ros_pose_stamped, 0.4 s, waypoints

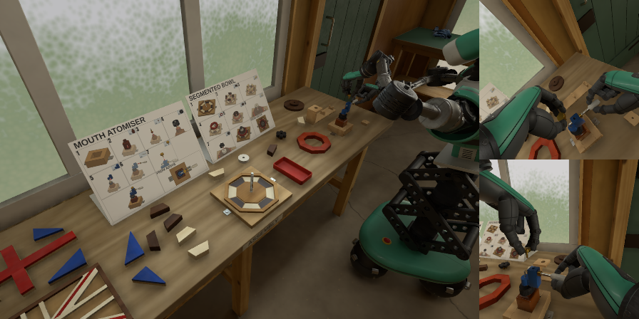R 495 68 134, 34 70 -63, 91 -7 41, 2, tips 15 34 124, 16 57 126, 7 45 62, -10 43 56, -22 42 51. L 497 143 196, 0 -5 -100, -98 17 -1, 11, tips 15 -34 124, 24 -60 125, 6 -61 125, -10 -43 55, -22 -42 51. Base. Camera -31 1365 789, 56 -54 -63, -69 -72 1
right_pose: {position: {x: 0.4949, y: 0.0684, z: 0.1336}, orientation: {x: -0.602, y: -0.674, z: -0.412, w: 0.116}}
right_gripper: {position: 0.0021}
right_thumb: {thumb_x: 0.0152, thumb_y: 0.0343, thumb_z: 0.1242}
right_index: {index_x: 0.0160, index_y: 0.0574, index_z: 0.1255}
right_middle: {middle_x: 0.0065, middle_y: 0.0454, middle_z: 0.0625}
right_ring: {ring_x: -0.0099, ring_y: 0.0431, ring_z: 0.0557}
right_little: {little_x: -0.0217, little_y: 0.0416, little_z: 0.0506}
left_pose: {position: {x: 0.4969, y: 0.1433, z: 0.1962}, orientation: {x: 0.643, y: -0.766, z: 0.018, w: 0.014}}
left_gripper: {position: 0.0113}
left_thumb: {thumb_x: 0.0147, thumb_y: -0.0340, thumb_z: 0.1242}
left_index: {index_x: 0.0242, index_y: -0.0596, index_z: 0.1253}
left_middle: {middle_x: 0.0056, middle_y: -0.0610, middle_z: 0.1249}
left_ring: {ring_x: -0.0099, ring_y: -0.0433, ring_z: 0.0555}
left_little: {little_x: -0.0218, little_y: -0.0417, little_z: 0.0508}
base: {forward: 0.0000, left: 0.0000, turn_left: 0.000}

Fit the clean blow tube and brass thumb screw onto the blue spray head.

right_pose: {position: {x: 0.4947, y: 0.0688, z: 0.1337}, orientation: {x: -0.602, y: -0.674, z: -0.412, w: 0.116}}
right_gripper: {position: 0.0000}
right_thumb: {thumb_x: 0.0168, thumb_y: 0.0457, thumb_z: 0.1206}
right_index: {index_x: 0.0178, index_y: 0.0461, index_z: 0.1217}
right_middle: {middle_x: 0.0065, middle_y: 0.0454, middle_z: 0.0623}
right_ring: {ring_x: -0.0102, ring_y: 0.0425, ring_z: 0.0560}
right_little: {little_x: -0.0211, little_y: 0.0411, little_z: 0.0515}
left_pose: {position: {x: 0.4959, y: 0.1285, z: 0.1797}, orientation: {x: 0.636, y: -0.771, z: 0.006, w: -0.003}}
left_gripper: {position: 0.0000}
left_thumb: {thumb_x: 0.0153, thumb_y: -0.0470, thumb_z: 0.1202}
left_index: {index_x: 0.0229, index_y: -0.0531, index_z: 0.1229}
left_middle: {middle_x: 0.0062, middle_y: -0.0546, middle_z: 0.1228}
left_ring: {ring_x: -0.0103, ring_y: -0.0428, ring_z: 0.0555}
left_little: {little_x: -0.0212, little_y: -0.0412, little_z: 0.0517}
